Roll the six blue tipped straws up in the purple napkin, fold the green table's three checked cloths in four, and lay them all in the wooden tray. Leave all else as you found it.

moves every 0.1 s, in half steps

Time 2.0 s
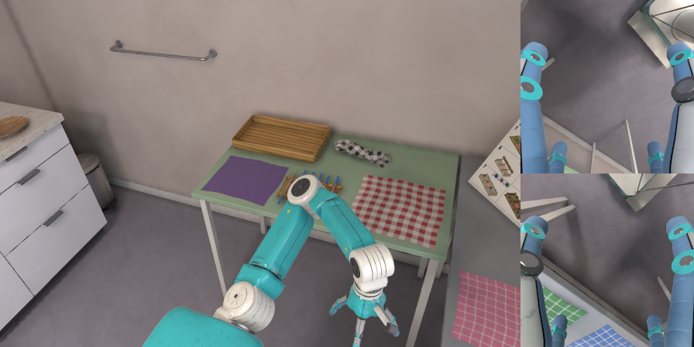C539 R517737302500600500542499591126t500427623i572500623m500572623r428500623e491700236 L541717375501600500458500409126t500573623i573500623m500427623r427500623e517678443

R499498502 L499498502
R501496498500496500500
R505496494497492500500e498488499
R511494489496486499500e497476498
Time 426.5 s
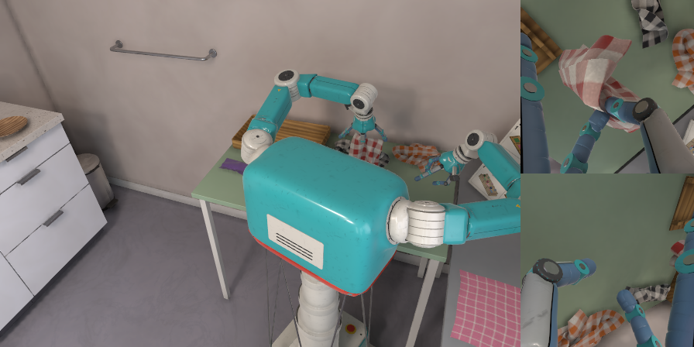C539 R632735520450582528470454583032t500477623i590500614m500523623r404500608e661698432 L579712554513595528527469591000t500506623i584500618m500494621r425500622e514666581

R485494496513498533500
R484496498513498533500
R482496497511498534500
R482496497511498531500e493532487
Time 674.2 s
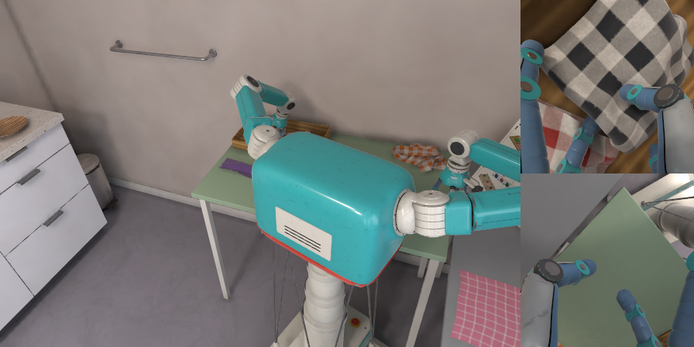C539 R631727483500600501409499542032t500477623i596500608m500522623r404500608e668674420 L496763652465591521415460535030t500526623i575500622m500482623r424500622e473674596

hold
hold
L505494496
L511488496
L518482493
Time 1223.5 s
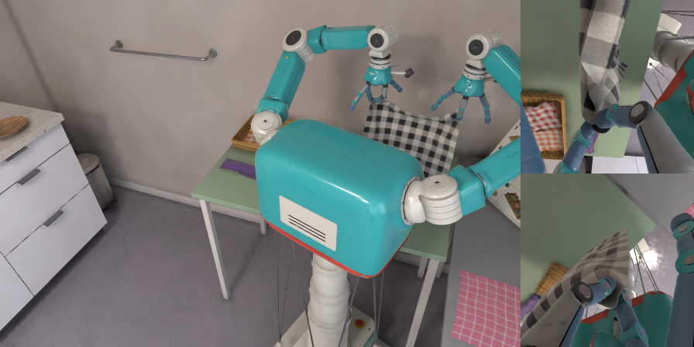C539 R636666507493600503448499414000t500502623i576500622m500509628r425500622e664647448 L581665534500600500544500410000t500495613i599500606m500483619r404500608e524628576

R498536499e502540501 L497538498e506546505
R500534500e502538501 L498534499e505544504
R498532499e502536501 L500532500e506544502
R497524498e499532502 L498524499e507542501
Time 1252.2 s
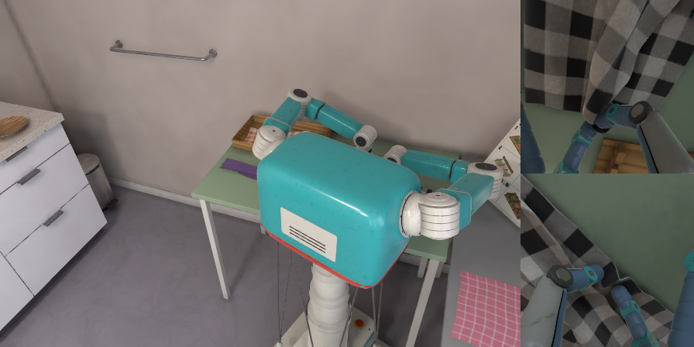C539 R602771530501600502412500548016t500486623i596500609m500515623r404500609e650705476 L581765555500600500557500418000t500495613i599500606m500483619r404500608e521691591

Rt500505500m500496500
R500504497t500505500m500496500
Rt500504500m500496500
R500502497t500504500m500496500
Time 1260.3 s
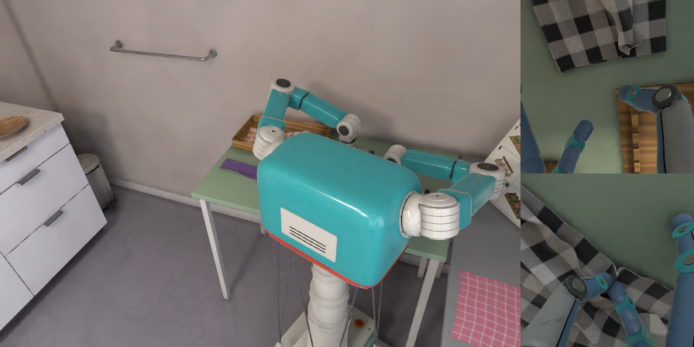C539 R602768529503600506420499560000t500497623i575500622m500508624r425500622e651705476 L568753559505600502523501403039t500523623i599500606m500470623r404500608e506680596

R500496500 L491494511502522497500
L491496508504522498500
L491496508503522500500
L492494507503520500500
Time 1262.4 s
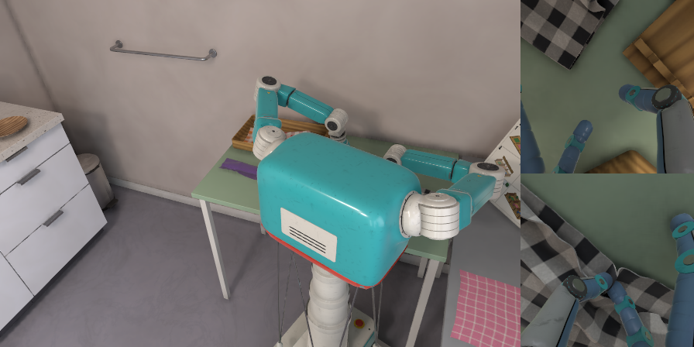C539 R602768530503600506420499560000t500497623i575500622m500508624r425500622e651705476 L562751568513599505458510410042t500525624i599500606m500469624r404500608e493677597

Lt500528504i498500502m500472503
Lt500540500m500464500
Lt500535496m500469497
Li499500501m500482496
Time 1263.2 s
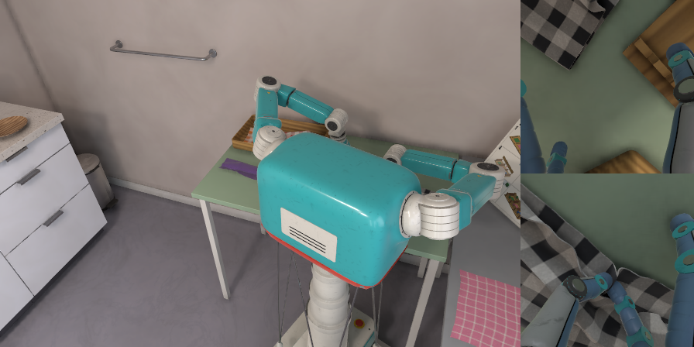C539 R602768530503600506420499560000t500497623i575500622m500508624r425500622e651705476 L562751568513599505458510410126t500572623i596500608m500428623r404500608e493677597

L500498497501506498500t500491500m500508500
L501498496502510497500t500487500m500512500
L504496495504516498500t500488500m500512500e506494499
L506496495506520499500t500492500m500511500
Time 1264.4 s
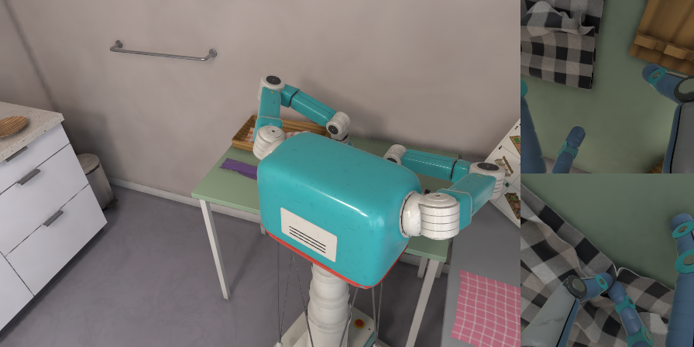C539 R602768530503600506420499560000t500497623i575500622m500508624r425500622e651705476 L567751565520598508422520441078t500550624i596500609m500458623r404500608e497677597

L509496492507528498500t500496500m500497500
L510498490507526498500t500498500i501500499e510492500
L518500483505526496500i502500498
L527504475506524495500i502500498
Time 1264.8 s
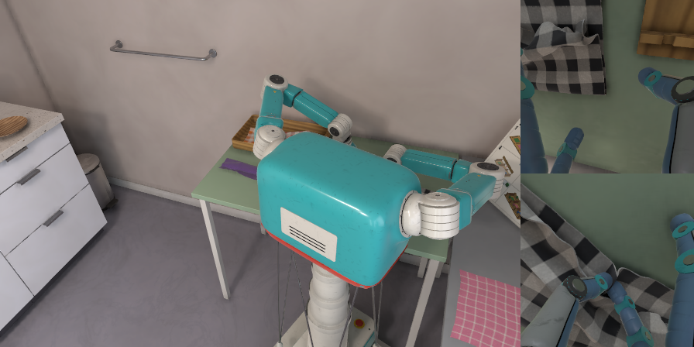C539 R602768530503600506420499560000t500497623i575500622m500508624r425500622e651705476 L570751562523597508412525459076t500545623i594500611m500456623r403500608e500676596

L541510463506518492500i503500497
L553514455506514489500
L553516455505512491500i503500497
L546518460503510492500
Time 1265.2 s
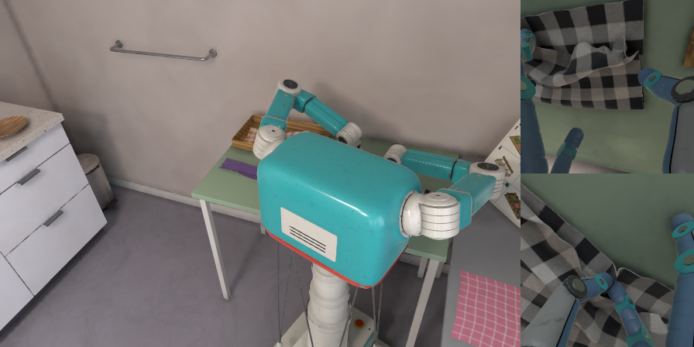C539 R602768530503600506420499560000t500497623i575500622m500508624r425500622e651705476 L580754553530595509410532471076t500545623i593500611m500456623r403500608e512681595

L534518473502506494500
L521516486502502497500
L511510493
hold
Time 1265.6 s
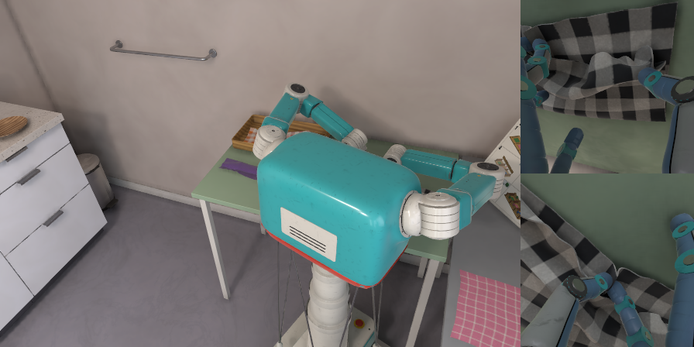C539 R602768530503600506420499560000t500497623i575500622m500508624r425500622e651705476 L586758549533594509410534474076t500545623i592500612m500456623r403500608e519685593

hold
hold
L498498496
L499500494
L498504493
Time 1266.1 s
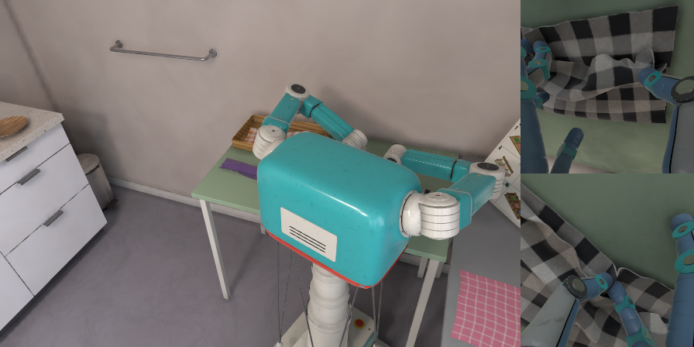C539 R602768530503600506420499560000t500497623i575500622m500508624r425500622e651705476 L586759549533594509410535474076t500545623i592500612m500456623r403500608e519686592

L496506492
L497508490
L500508490
L499510492e506504499
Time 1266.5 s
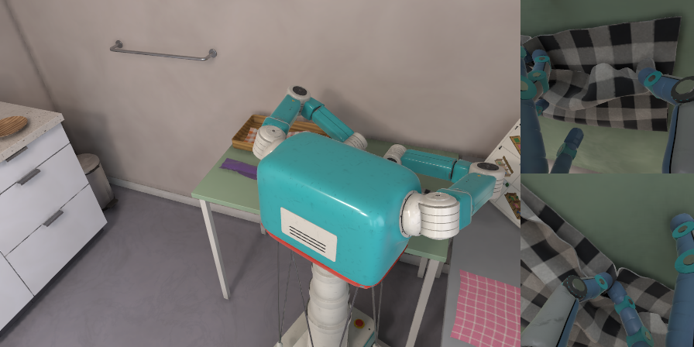C539 R602768530503600506420499560000t500497623i575500622m500508624r425500622e651705476 L586761547533594509410535474076t500545623i592500612m500456623r403500608e520688592

L498512496
L497512498
L498512499
L498510499
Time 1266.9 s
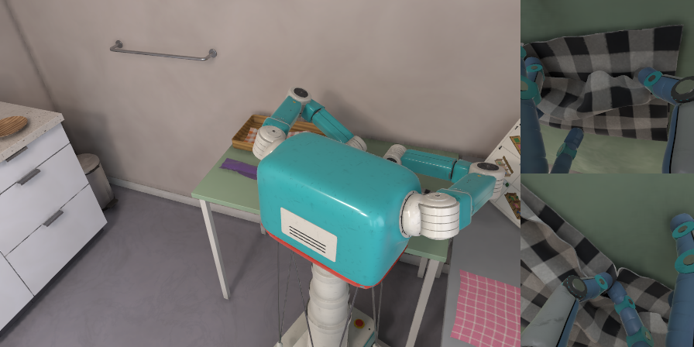C539 R602768530503600506420499560000t500497623i575500622m500508624r425500622e651705476 L586764547533594509410535474076t500545623i592500612m500456623r403500608e521689592

L498508499
L498506499
L498504499
hold
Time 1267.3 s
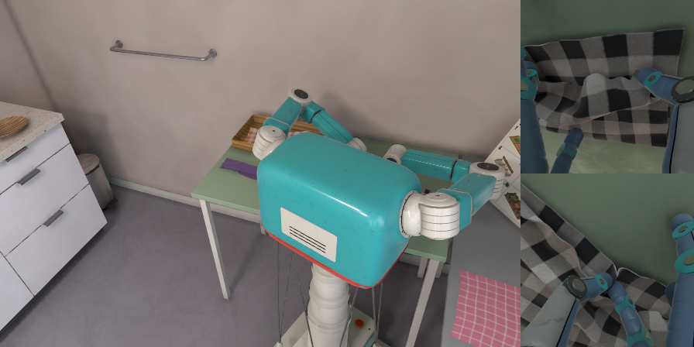C539 R602768530503600506420499560000t500497623i575500622m500508624r425500622e651705476 L586766547533594509410535474076t500545623i592500612m500456623r403500608e521691592

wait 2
L498498499
L498500499
hold
L500500500
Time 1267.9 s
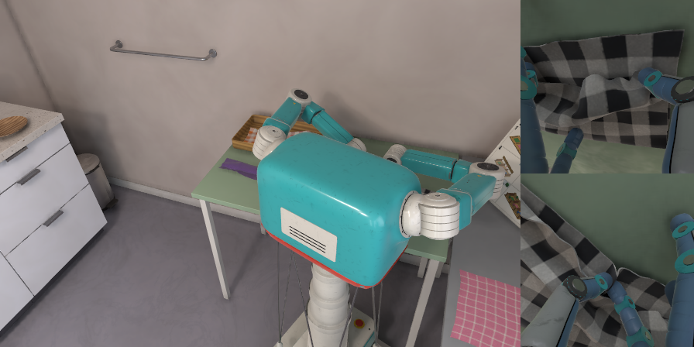C539 R602768530503600506420499560000t500497623i575500622m500508624r425500622e651705476 L586766547533594509410535474076t500545623i592500612m500456623r403500608e521691592

L497500498
L491500495
L489500494
L488500496
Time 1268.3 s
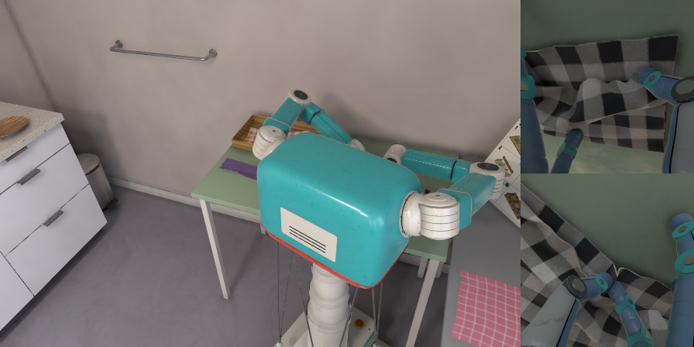C539 R602768530503600506420499560000t500497623i575500622m500508624r425500622e651705476 L584767546533594509410535474076t500545623i592500612m500456623r403500608e521692592

L488500496
L488500496
L488500496
L488500496t500501500
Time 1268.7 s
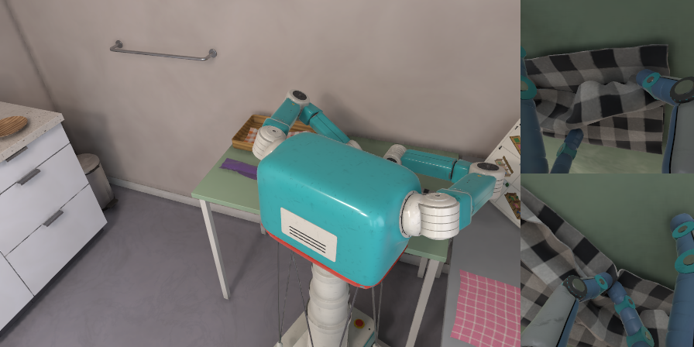C539 R602768530503600506420499560000t500497623i575500622m500508624r425500622e651705476 L582767545533594509410535474074t500543623i592500612m500456623r403500608e519692592

L486498495t500502500
L486498495t500503500
L489500494
L489500494t500504500
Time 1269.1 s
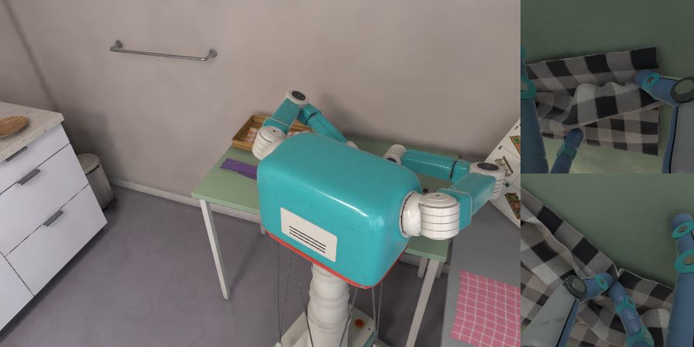C539 R602768530503600506420499560000t500497623i575500622m500508624r425500622e651705476 L580768545533594509410535474073t500542623i592500612m500456623r403500608e518693592

L489498494
L494498498t500505500
hold
Lt500504500
hold
L498494499t500493500m500508500
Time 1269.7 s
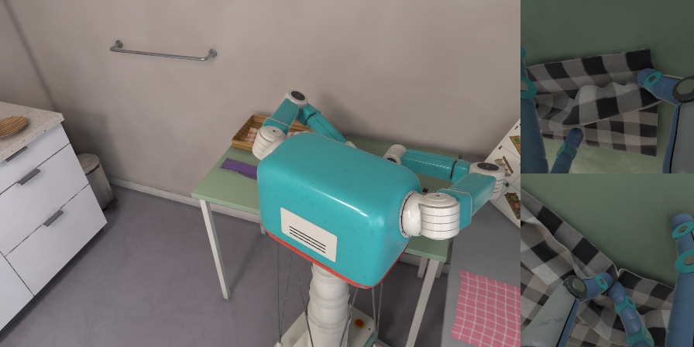C539 R602768530503600506420499560000t500497623i575500622m500508624r425500622e651705476 L578767544533594509410534474075t500544623i592500612m500456623r403500608e518693593

L498488499t500489500m500512500
L500480500t500488500m500512500
L500472503499502502500t500488500m500512500
L501468511499504504500t500489500m500512500
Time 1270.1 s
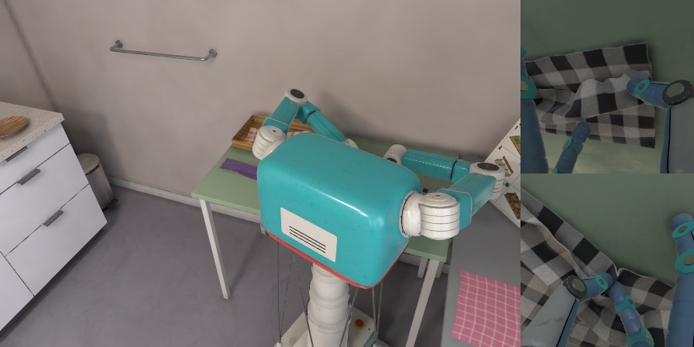C539 R602768530503600506420499560000t500497623i575500622m500508624r425500622e651705476 L578764545533594509409534474049t500531623i592500612m500468623r403500608e517690593

L502466520499506507500t500498500m500505499r501500501
L504468528500506510500t500491497i502500498m500514495r502500502
L504470531500506510500t500499500i504500497m500502500r501500500
L504470528500508510500t500492498i503500498m500511497r501500501
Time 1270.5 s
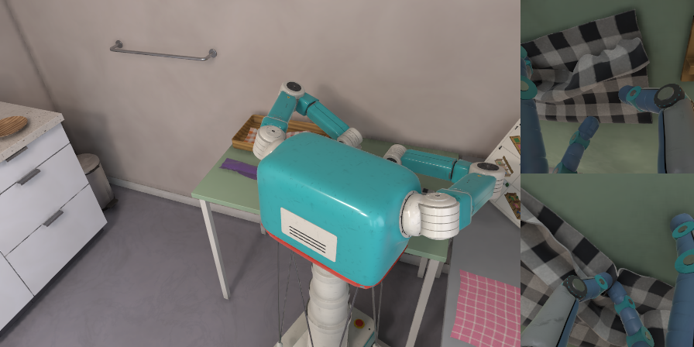C539 R602768530503600506420499560000t500497623i575500622m500508624r425500622e651705476 L579758549527596507407528478031t500523622i592500612m500479621r404500609e515683594

L502472527500508510500t500501501i504500496m500498502r499500499
L503478522498506509500t500497499i502500498m500505498r499500499
L502482517499504507500t500490496i498500502m500513494r501500501
L500488510t500501502i502500499m500496502r498500498
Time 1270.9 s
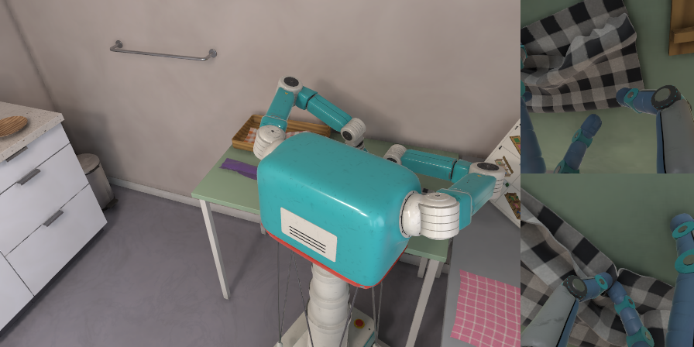C539 R602768530503600506420499560000t500497623i575500622m500508624r425500622e651705476 L580753555520598505404521483019t500518620i595500610m500486620r406500611e514678594

hold
hold
Lr497500497
Lt500501500
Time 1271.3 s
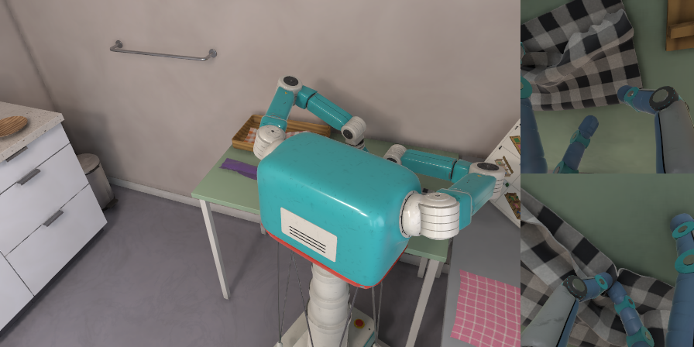C539 R602768530503600506420499560000t500497623i575500622m500508624r425500622e651705476 L580753556520598506404521483030t500522624i595500610m500478623r406500610e513678594

L500496500500502500500i502500498
L502496501500504500500r497500497
R498496499500502500500 L504496505502506501500
L505496506502508501500
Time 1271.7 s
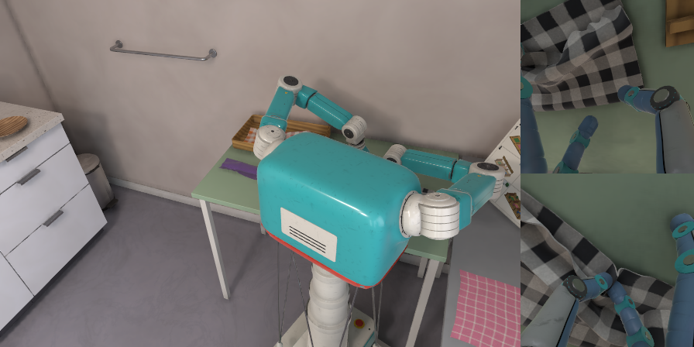C539 R602768530503600506421499561000t500497623i575500622m500508624r425500622e651705476 L580753557519598505403520487031t500523623i595500610m500478623r406500610e514678594

L507496508502510504500
L507496511502512504500
R500498497501502498500 L509496512502512504500
L509496512503512502500e508488496
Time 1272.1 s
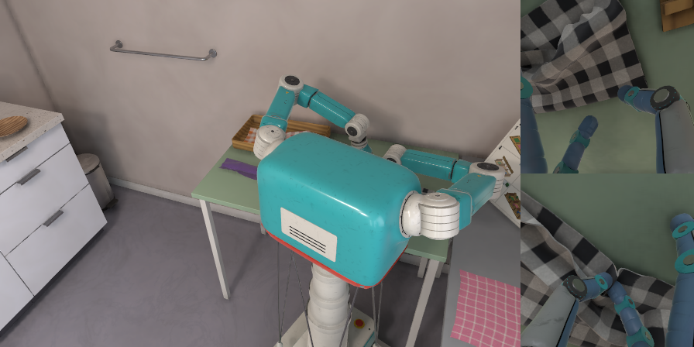C539 R602768529504600506421499561000t500497623i575500622m500508624r425500622e651705476 L582752559517598505402517496031t500523623i595500610m500478623r406500610e515677594

R498496499500502500500 L510496510503512502500e507490498
L510494510502514504500
L507496511500514503500
R500498497 L507496511500512503500
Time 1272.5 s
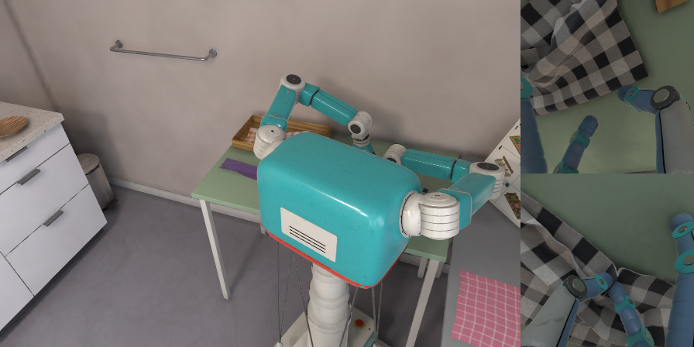C539 R602768530504600506421499562000t500497623i575500622m500508624r425500622e651705476 L584752562515599505401515506031t500523623i595500610m500478623r406500610e516676593

R500496497500502500500 L510496510502512504500
L510494510503514502500
L509496512503514502500
R498496499502502501500 L507496511502512504500
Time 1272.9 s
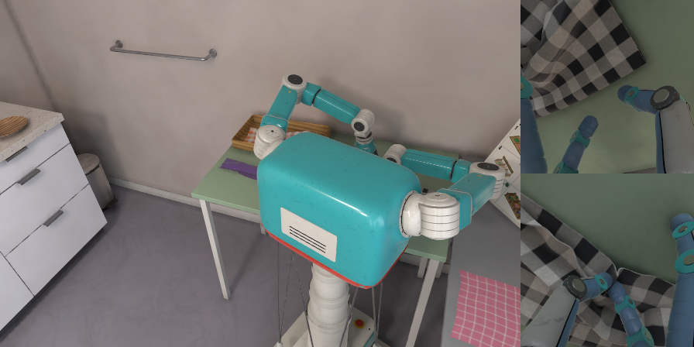C539 R602768529504600506422499563000t500497623i575500622m500508624r425500622e651705476 L586752565513599505402512516031t500523623i595500610m500478623r406500610e517676593

L508496509502512504500
L510494510503512502500
L509494512503512502500
R498498499501502498500 L507496511502514504500
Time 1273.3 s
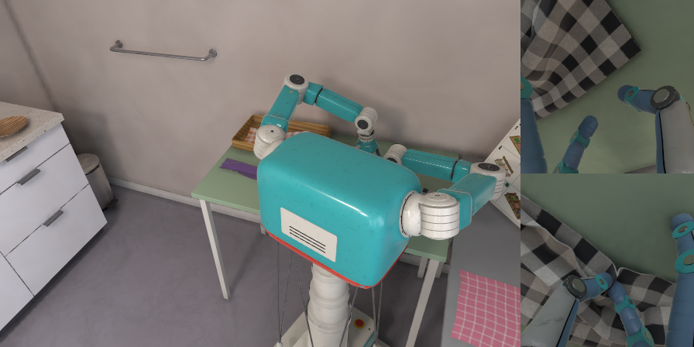C539 R602767529503600507423498563000t500497623i575500622m500508624r425500622e652705475 L589751567511599506404509526031t500523623i595500610m500478623r406500610e519676592

L510496510502514504500
R498496499 L510496510502512504500
L512496507500512503500
R498496499500502500500 L516498502500514503500
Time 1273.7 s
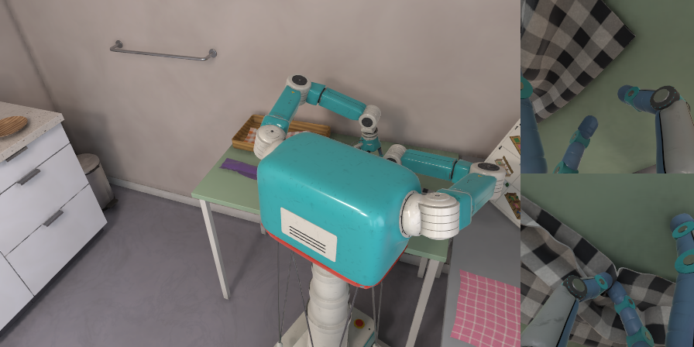C539 R602767529504600507423498564000t500497623i575500622m500508624r425500622e652705475 L591751569508600505407506535031t500523623i595500610m500478623r406500610e522676591

L520500498500514503500
L524500496499512502500
R500496497500502500500 L524500496498512503500
L524500496498512503500
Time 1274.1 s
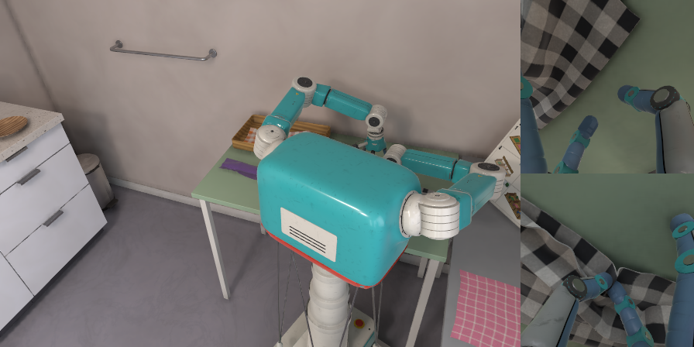C539 R602767529504600507424498565000t500497623i575500622m500508624r425500622e652705475 L597752568506600503410504544031t500523623i595500610m500478623r406500610e526678589

L525500494498514503500
L525500494499514502500
R498496499500502500500 L525500497499512502500
L525500497498512503500e527502485
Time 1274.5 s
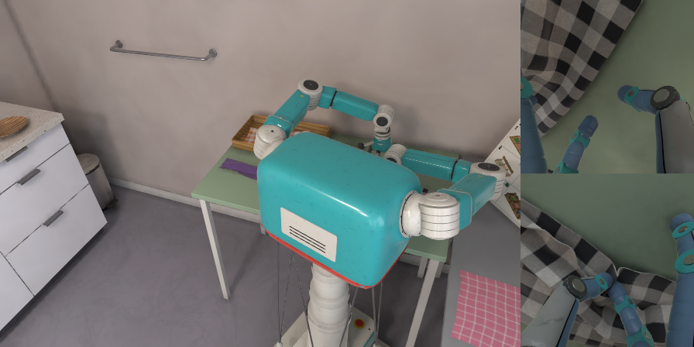C539 R602767529504600507425498566000t500497623i575500622m500508624r425500622e652705475 L601752568504600501415503552031t500523623i595500610m500478623r406500610e532680586

L526500495498514503500
R498496499502502501500 L526498495500514503500
L525500494500512503500
L525500494498512503500
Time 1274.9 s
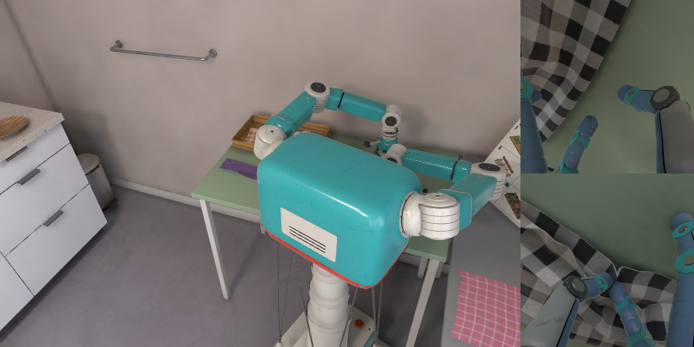C539 R602767529503600507425498567000t500497623i575500622m500508624r425500622e652705475 L608753566501600500421501561031t500523623i595500610m500478623r406500610e538681582

L525502494498512503500
L523504493499512502500
R500496497500502500500 L521508486499508502500
L518514481500504500500
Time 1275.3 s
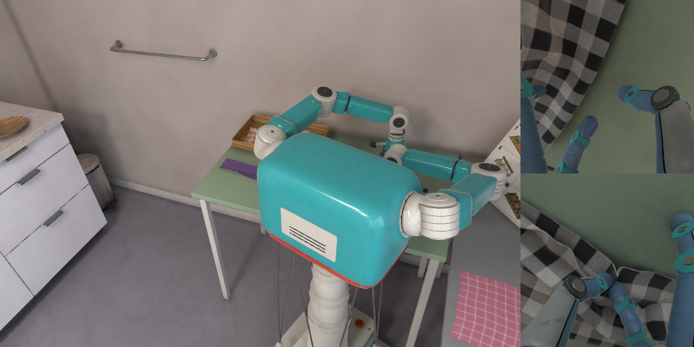C539 R602767529503600507426498567000t500497623i575500622m500508624r425500622e652705475 L613755564499600498426501567031t500523623i595500610m500478623r406500610e543684578

L516518477
L511522476
R498496499501502498500 L506524476
L497526478
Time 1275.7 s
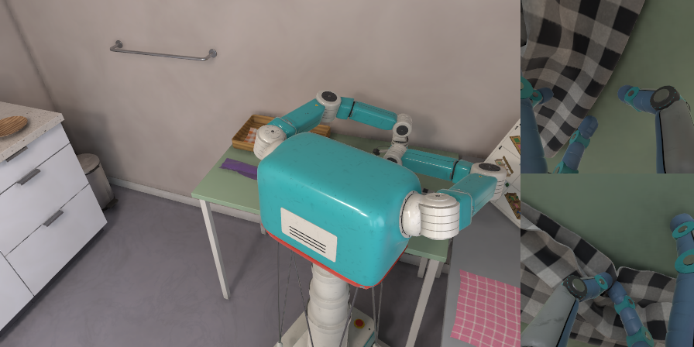C539 R602766529504600508427498568000t500497623i575500622m500508624r425500622e652705475 L615761559499600499426501567031t500523623i595500610m500478623r406500610e547687575

R498496499500502500500 L493526479
L492526484
L493522489
R498498499 L496518495
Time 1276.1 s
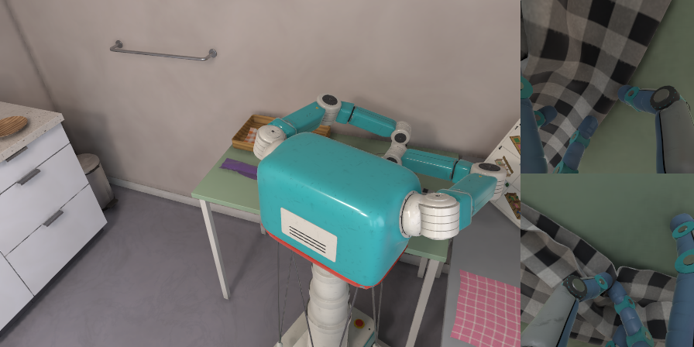C539 R602766529504600507427498568000t500497623i575500622m500508623r425500622e652705475 L614766556500600499426501567031t500523623i595500610m500478623r406500610e547690575

L498510496e502500497
hold
L500498497
hold
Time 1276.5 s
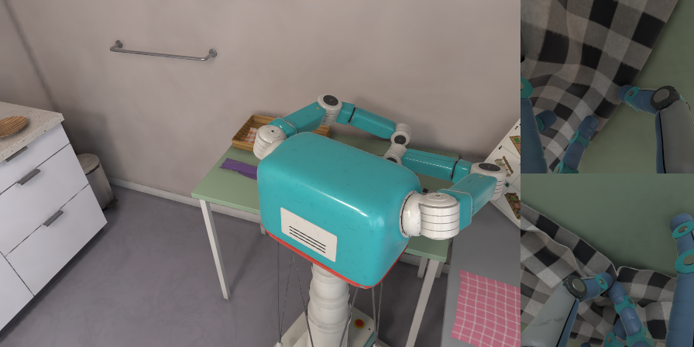C539 R602766529504600507427498568000t500497623i575500622m500508623r425500622e652705475 L614768556500600499426501567031t500523623i595500610m500478623r406500610e547691574

hold
hold
L498498499500498500500
L497500498
L497500498500498500500
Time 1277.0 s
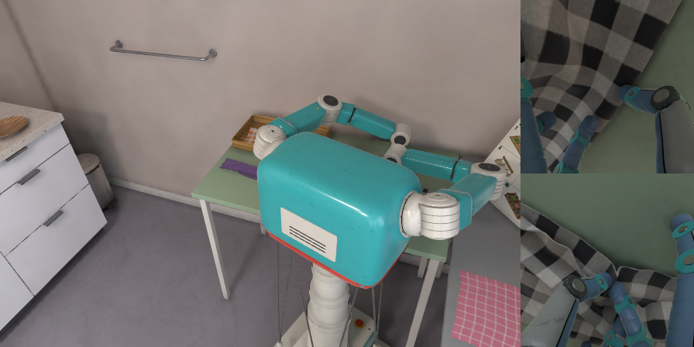C539 R602766529504600507427498568000t500497623i575500622m500508623r425500622e652705475 L614768556500600498425501566031t500523623i595500610m500478623r406500610e547691574

L497502498500498500500
L495502496500496500500
L496502495
L498502496500496500500
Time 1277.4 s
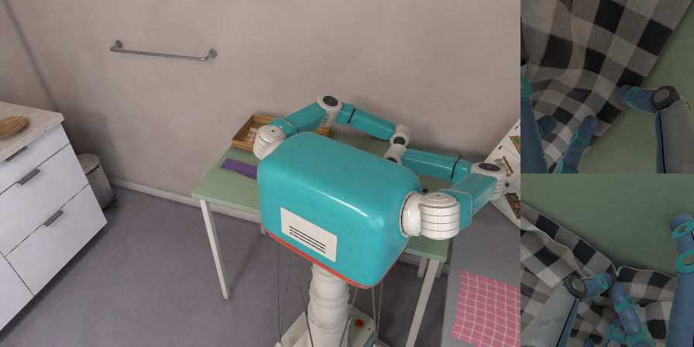C539 R602766529504600507427498568000t500497623i575500622m500508623r425500622e652705475 L613769555499600498424501565031t500523623i595500610m500478623r406500610e547691575

L496502495
L497500498500498500500
L497500498500498500500
hold
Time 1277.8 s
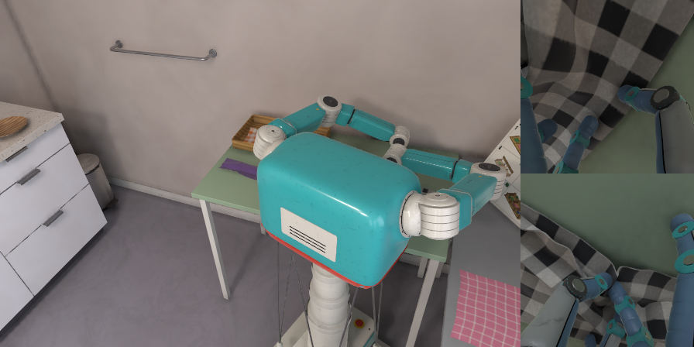C539 R602766529504600507427498568000t500497623i575500622m500508623r425500622e652705475 L613770555499600498422501563031t500523623i595500610m500478623r406500610e547692575

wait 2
L498498499
L498502499
L498504499
L498504499
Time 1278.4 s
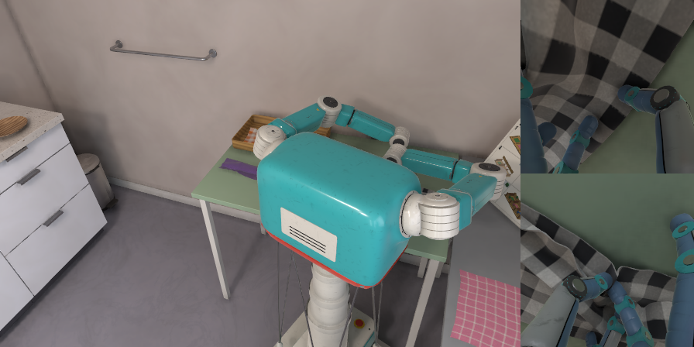C539 R602766529504600507427498568000t500497623i575500622m500508623r425500622e652705475 L613771555499600498422501563031t500523623i595500610m500478623r406500610e547692574

L498502499
L498502499
L498504499
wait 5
Lt500495500m500505500r498500498
hold
